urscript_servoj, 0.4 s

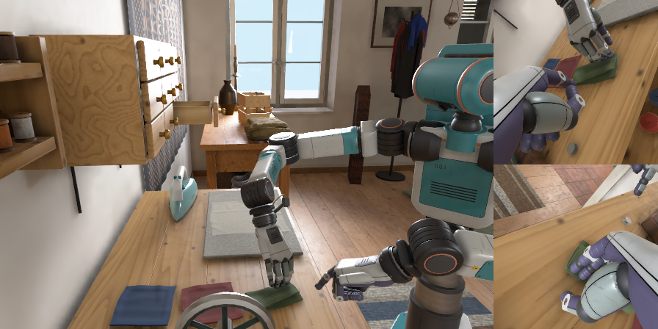R joints 76 66 -77 94 102 -63 -45, 526 -305 22, -9 -10 -99, 38 91 -13, 29, tips 15 35 122, 21 79 123, 4 78 122, -12 80 120, -28 82 106. L joints 79 22 -71 83 87 -56 -28, 599 -90 90, 9 -13 -99, -17 97 -14, 0, tips 33 -78 94, 29 -110 116, 5 -29 74, -8 -26 69, -19 -28 64. Torso joints 289. Camera 1149 123 570, -72 -62 -31, -65 76 0
servoj([1.3338, 1.1477, -1.3462, 1.6418, 1.7878, -1.1064, -0.7830]) # right
rq_move(176) # right
set_thumb([0.015, 0.035, 0.122]) # right
set_index([0.021, 0.079, 0.123]) # right
set_middle([0.004, 0.078, 0.122]) # right
set_ring([-0.012, 0.080, 0.120]) # right
set_little([-0.028, 0.082, 0.106]) # right
servoj([1.3738, 0.3813, -1.2337, 1.4479, 1.5193, -0.9741, -0.4941]) # left
rq_move(255) # left
set_thumb([0.033, -0.078, 0.094]) # left
set_index([0.029, -0.110, 0.116]) # left
set_middle([0.005, -0.029, 0.074]) # left
set_ring([-0.008, -0.026, 0.069]) # left
set_little([-0.019, -0.028, 0.064]) # left
set_torso([0.289])

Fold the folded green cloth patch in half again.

servoj([1.3413, 1.1507, -1.3428, 1.6495, 1.7858, -1.1194, -0.7730]) # right
rq_move(173) # right
set_thumb([0.016, 0.035, 0.122]) # right
set_index([0.022, 0.080, 0.123]) # right
set_middle([0.004, 0.080, 0.123]) # right
set_ring([-0.012, 0.081, 0.120]) # right
set_little([-0.028, 0.082, 0.107]) # right
set_thumb([0.033, -0.078, 0.095]) # left
set_ring([-0.009, -0.026, 0.069]) # left
set_little([-0.019, -0.029, 0.065]) # left
